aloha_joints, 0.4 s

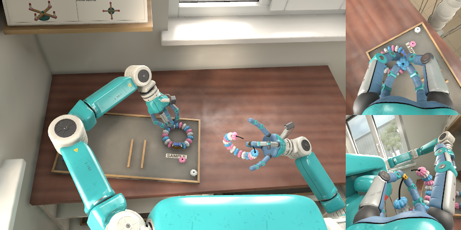R joints 18 33 -17 115 144 -58 78, 344 -104 225, -16 89 42, 38 45 -81, 6, tips 0 -9 123, 76 0 122, 0 10 123, -76 0 122. L joints 84 54 -71 82 -50 83 -126, 472 147 155, -33 -51 -79, -91 -6 42, 21, tips 0 17 123, 17 0 123, 0 -17 123, -17 0 123. Torso joints 368. Base. Camera -138 196 1080, 57 -5 -82, -3 -100 4
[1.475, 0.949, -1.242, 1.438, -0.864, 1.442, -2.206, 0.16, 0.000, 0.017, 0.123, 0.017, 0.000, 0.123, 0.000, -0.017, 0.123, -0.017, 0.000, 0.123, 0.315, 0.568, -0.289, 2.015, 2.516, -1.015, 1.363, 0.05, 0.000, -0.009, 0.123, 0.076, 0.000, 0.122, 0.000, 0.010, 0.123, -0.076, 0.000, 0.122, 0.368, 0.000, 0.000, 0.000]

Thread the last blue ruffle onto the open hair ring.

[1.412, 0.838, -1.093, 1.467, -0.607, 1.350, -2.133, 0.05, 0.000, 0.011, 0.121, 0.011, 0.000, 0.120, 0.000, -0.011, 0.120, -0.011, 0.000, 0.120, 0.312, 0.566, -0.290, 2.011, 2.516, -1.019, 1.359, 0.00, 0.000, -0.003, 0.119, 0.075, 0.000, 0.122, 0.000, 0.001, 0.118, -0.075, 0.000, 0.122, 0.370, 0.000, 0.000, 0.000]
